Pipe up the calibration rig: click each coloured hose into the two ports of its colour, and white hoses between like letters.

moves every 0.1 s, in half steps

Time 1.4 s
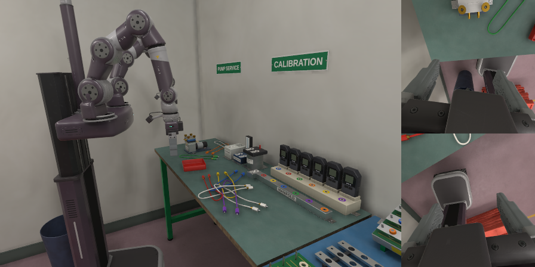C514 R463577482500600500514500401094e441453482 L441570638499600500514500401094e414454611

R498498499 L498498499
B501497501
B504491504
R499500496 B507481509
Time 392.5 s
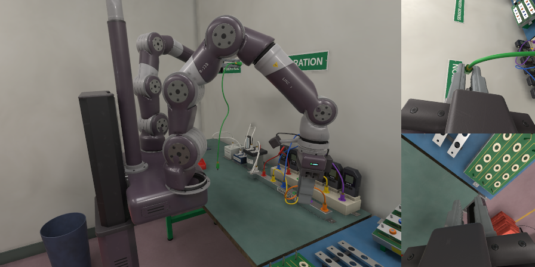C514 R557581386492600502473500404023e510480398 L536492515581514443486599505014e446470496

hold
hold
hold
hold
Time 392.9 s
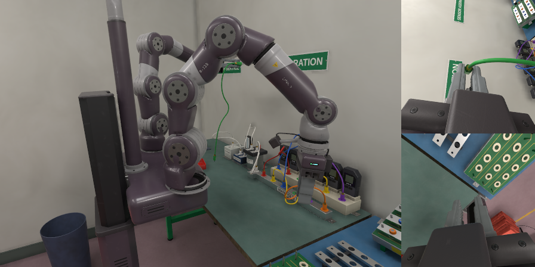C514 R557581386492600502473500404023e510480398 L536492515581514443486599505014e446470496

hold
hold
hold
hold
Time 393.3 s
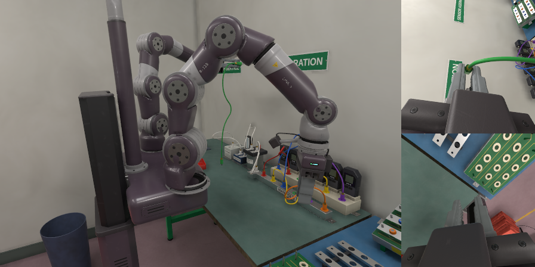C514 R557581386492600502473500404023e510480398 L536492515581514443486599505014e446470496

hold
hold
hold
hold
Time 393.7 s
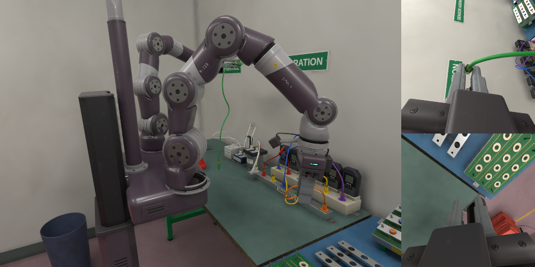C514 R557581386492600502473500404023e510480398 L536492515581514443486599505014e446470496

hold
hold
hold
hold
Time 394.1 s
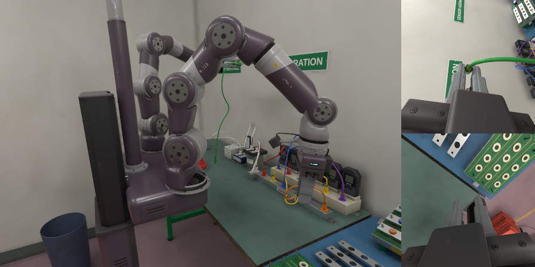C514 R557581386492600502473500404023e510480398 L536492515581514443486599505014e446470496

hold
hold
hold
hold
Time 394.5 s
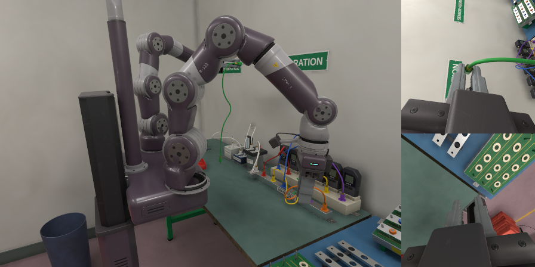C514 R557581386492600502473500404023e510480398 L536492515581514443486599505014e446470496

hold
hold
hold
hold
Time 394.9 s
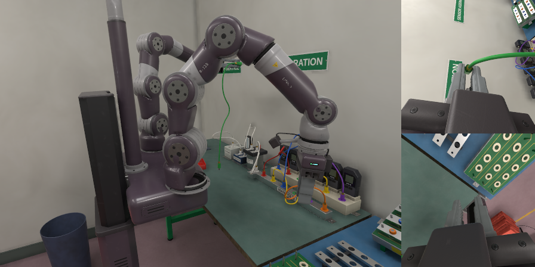C514 R557581386492600502473500404023e510480398 L536492515581514443486599505014e446470496

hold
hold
L513520500497498501500
L529542501497496503500
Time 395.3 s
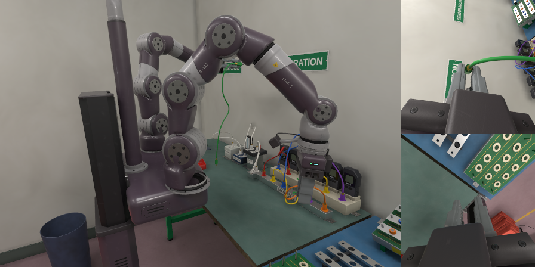C514 R557581386492600502473500404023e510480398 L537493515581514443486599505014e447470497

L545564498494496506500
L555574493493494508500
L557582481490490511500
L555582467489488513500
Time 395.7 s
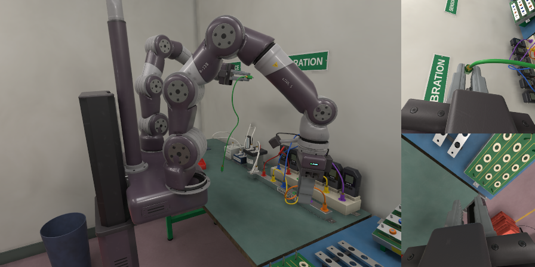C514 R557581386492600502473500404023e510480398 L549509513582516446480598499014e454472502

L551578454487488515500
L543570445487486515500
L538564437486484517500
L534560427484484518500
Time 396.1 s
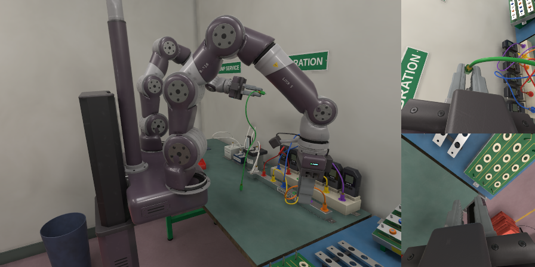C514 R557581386492600502473500404023e510480398 L559525501585520452470594487014e460474501

L533554425481480519500
L531552426479476520500
L530550428476474522500
L527546429475470524500
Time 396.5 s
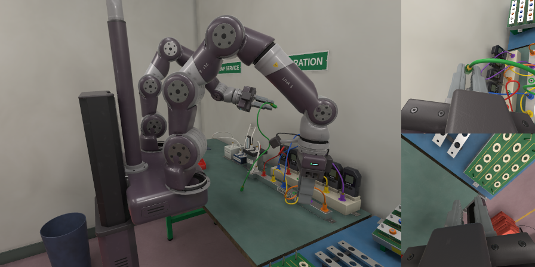C514 R557581386492600502473500404023e510480398 L567537485589527463460586467014e465475496

L527544431474464523500
L527542431469462524500
L524540434467460523500
L522538440468458521500
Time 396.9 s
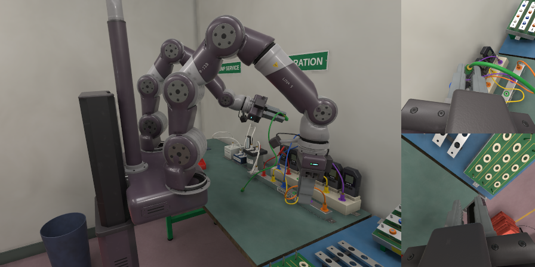C514 R557581386492600502473500404023e510480398 L574546470591536482461569439014e470478488

L523538451467454519500
L523538461467454517500
L526540473467452517500
L528540486468450515500
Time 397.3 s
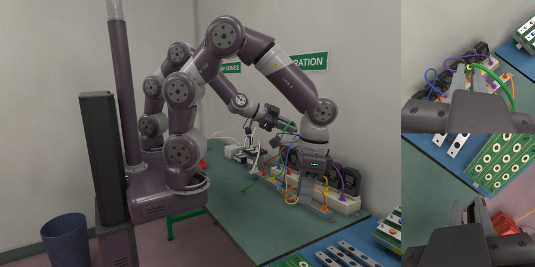C514 R557581386492600502473500404023e510480398 L580555462588547504479547414014e479482477

L529542501467448512500
L529542514467448510500
L529542526470448509500
L531544535470448507500
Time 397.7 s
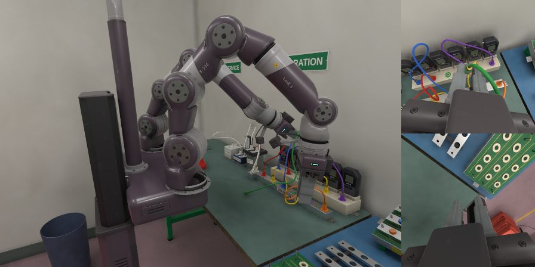C514 R557581386492600502473500404023e510480398 L587565464578557525512525404014e490490471

L532546542471450505500
L535548547473450506500
L539554553475454505500
L541562555480462504500
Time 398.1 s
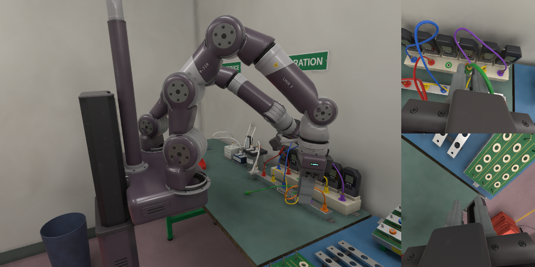C514 R557581386492600502473500404023e510480398 L596576474563567539546508412014e502501470

L540568559484470503500
L536574558489478501500
L529582547492486499500
L520590536494492500500
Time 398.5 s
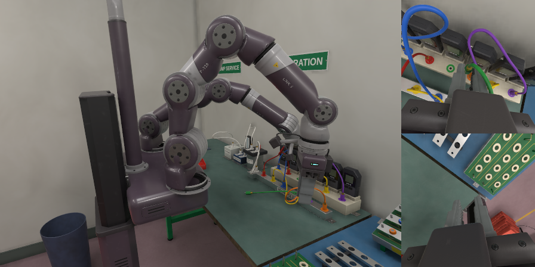C514 R557581386492600502473500404023e510480398 L604593485554572543562501421014e513517474

L504590533
L490584537
L481554540
L477522539
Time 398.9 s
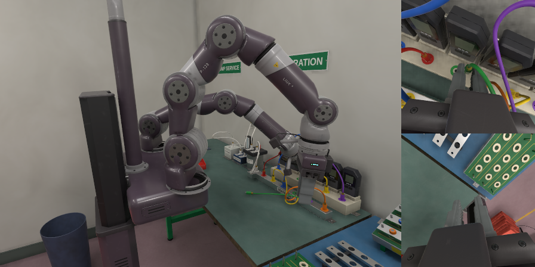C514 R557581386492600502473500404023e510480398 L603610493553573543562500422014e517526477

L482504523
hold
hold
hold
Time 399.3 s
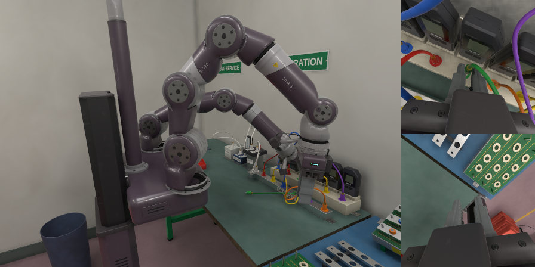C514 R557581386492600502473500404023e510480398 L601611495553573543562500422014e517525479

hold
hold
L497496503
hold
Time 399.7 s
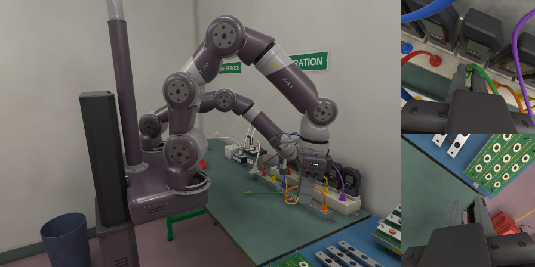C514 R557581386492600502473500404023e510480398 L601611496554573543562500422014e517525479

hold
L497498501
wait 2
L497512503
L494526504498500499500
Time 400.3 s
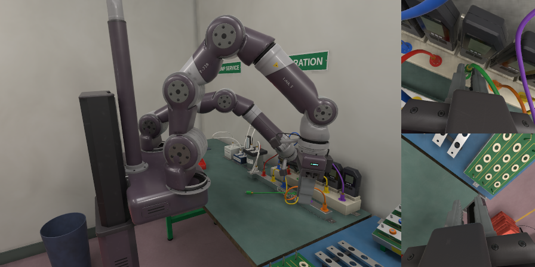C514 R557581386492600502473500404023e510480398 L601613496553573543562500422014e517525479

L495524503
L497514501
hold
L497500501
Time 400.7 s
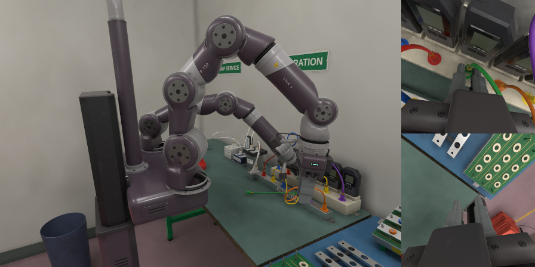C514 R557581386492600502473500404023e510480398 L601616496554573542562499422014e517528479

hold
hold
L496500499
L496504499
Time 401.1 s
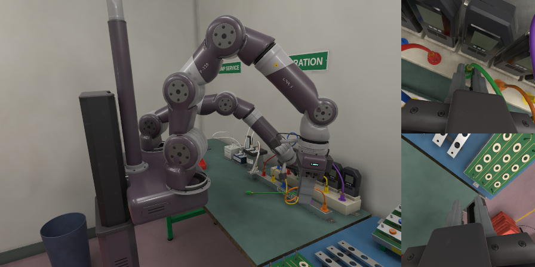C514 R557581386492600502473500404023e510480398 L601617496554573542562499422014e517528479

L496508501
L497510501499500502500
L496514501
L495520503499500504500
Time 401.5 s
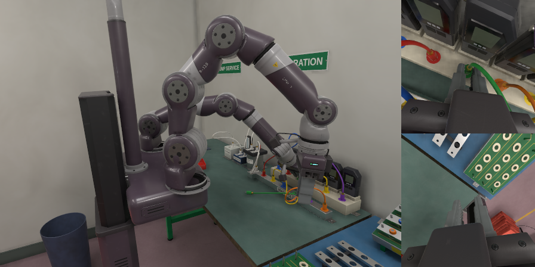C514 R557581386492600502473500404023e510480398 L601618496553573542562500422014e518530479

L494526504
L494530504498500506500
L492534504498500508500
L492534504
